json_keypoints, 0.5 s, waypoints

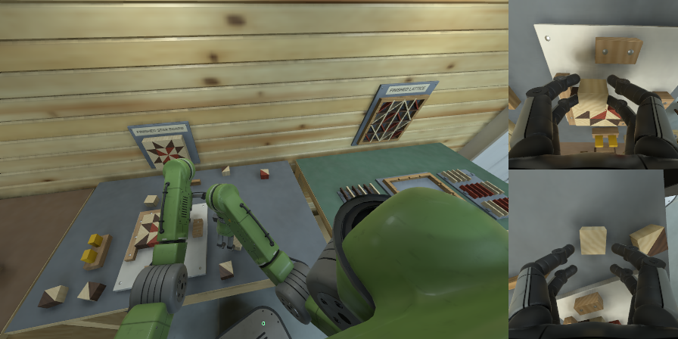R 400 -112 68, 0 0 -100, -73 69 0, 54, tips 18 -35 146, 18 35 147, -18 35 146, -18 -35 146. L 571 20 90, 7 20 -98, -94 35 0, 39, tips 18 27 146, 18 -27 146, -18 -28 147, -18 27 147. Base. Camera 104 -42 716, 62 -36 -70, -50 -86 0
{"right": {"points": [400.3, -111.5, 188.3, 427.2, -137.1, 68.4, 373.8, -86.6, 68.2], "thumb": [18.4, -34.7, 146.4], "index": [18.4, 34.8, 146.5], "middle": [-18.4, 35.0, 146.4], "ring": [-18.4, -34.7, 146.3]}, "left": {"points": [562.3, -3.7, 207.2, 543.8, 30.3, 89.9, 598.8, 9.5, 89.9], "thumb": [18.4, 27.5, 146.3], "index": [18.4, -27.3, 146.3], "middle": [-18.4, -28.0, 146.6], "ring": [-18.4, 27.3, 146.5]}, "base": [0.0, 0.0, 0.000]}

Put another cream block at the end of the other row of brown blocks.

{"right": {"points": [401.6, -110.0, 155.5, 420.2, -129.3, 35.6, 382.2, -92.2, 35.5], "thumb": [18.4, -22.3, 146.4], "index": [18.4, 22.6, 146.5], "middle": [-18.4, 22.6, 146.4], "ring": [-18.4, -22.6, 146.3]}, "left": {"points": [564.5, 5.7, 167.0, 539.2, 42.3, 49.6, 607.9, 14.3, 49.5], "thumb": [18.4, 35.5, 146.3], "index": [18.4, -35.3, 146.3], "middle": [-18.4, -15.8, 141.5], "ring": [-18.4, 16.7, 142.3]}, "base": [0.1, 0.1, 0.000]}
